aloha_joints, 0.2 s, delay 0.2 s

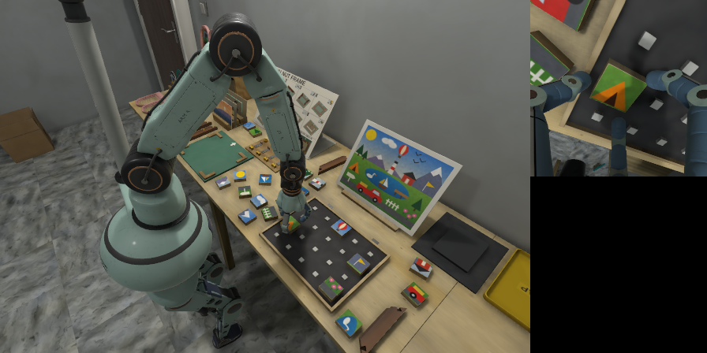R joints 26 31 129 11 15 48, 321 -170 44, 0 0 -100, 9 -100 0, 65, tips 0 -41 147, 35 20 147, -35 20 146. Torso joints 295. Base. Camera -41 -633 805, 37 63 -69, 85 -53 -4
[0.459, 0.537, 2.244, 0.187, 0.258, 0.839, 0.46, 0.000, -0.041, 0.147, 0.035, 0.020, 0.147, -0.035, 0.020, 0.146, 0.295, 0.000, 0.000, 0.000]

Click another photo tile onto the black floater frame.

[0.407, 0.463, 2.287, 0.148, 0.284, 0.966, 0.46, 0.000, -0.040, 0.146, 0.036, 0.020, 0.146, -0.035, 0.020, 0.146, 0.295, 0.000, 0.000, 0.000]
